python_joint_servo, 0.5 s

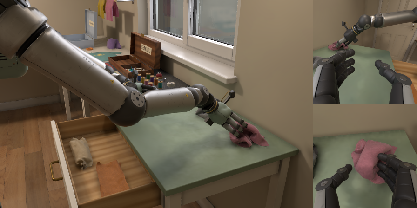R joints 42 11 -48 54 -4 -43 142, 808 -115 813, 74 0 -67, 0 -100 0, 58, tips 0 -39 145, 23 37 146, 0 37 146, -23 38 147. L joints 37 49 -73 76 -6 51 135, 559 134 877, 26 -96 -5, -97 -26 1, 46, tips 0 32 144, 23 -31 146, 0 -31 146, -23 -31 146. Torso joints 775. Base. Camera 130 -896 1327, 37 84 -39, 91 -41 -1
right.servo_j([0.740, 0.186, -0.840, 0.951, -0.069, -0.745, 2.478])
right.gripper.move(0.058)
right.move_thumb(0.000, -0.039, 0.145)
right.move_index(0.023, 0.037, 0.146)
right.move_middle(0.000, 0.037, 0.146)
right.move_ring(-0.023, 0.038, 0.147)
left.servo_j([0.643, 0.863, -1.273, 1.322, -0.098, 0.898, 2.348])
left.gripper.move(0.046)
left.move_thumb(0.000, 0.032, 0.144)
left.move_index(0.023, -0.031, 0.146)
left.move_middle(0.000, -0.031, 0.146)
left.move_ring(-0.023, -0.031, 0.146)
torso.move(0.775)
base.move(0.000, 0.000, 0.000)

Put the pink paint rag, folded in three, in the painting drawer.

right.servo_j([0.752, 0.168, -0.841, 0.905, -0.063, -0.720, 2.473])
right.gripper.move(0.049)
right.move_thumb(0.000, -0.034, 0.145)
right.move_index(0.023, 0.032, 0.146)
right.move_middle(0.000, 0.032, 0.146)
right.move_ring(-0.023, 0.032, 0.147)
left.move_thumb(0.000, 0.033, 0.145)
left.move_index(0.023, -0.030, 0.146)
left.move_ring(-0.023, -0.032, 0.146)
